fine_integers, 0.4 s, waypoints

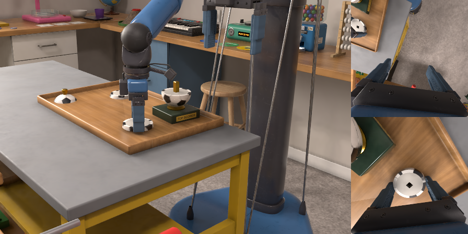R 516 -86 25, 0 0 -100, 71 71 0, 82. L 576 223 276, 0 0 -100, 0 100 0, 94. Base. Camera 1324 651 426, -75 -57 -34, -61 79 1
51638,-8629,2530,-11997,-29018,39,8176,57639,22293,27552,1,-31407,0,9400,0,0,0

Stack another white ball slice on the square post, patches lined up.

49529,-8252,9817,-6338,-30749,21,7771,57637,22286,27551,1,-31413,0,9400,-13,-7,6
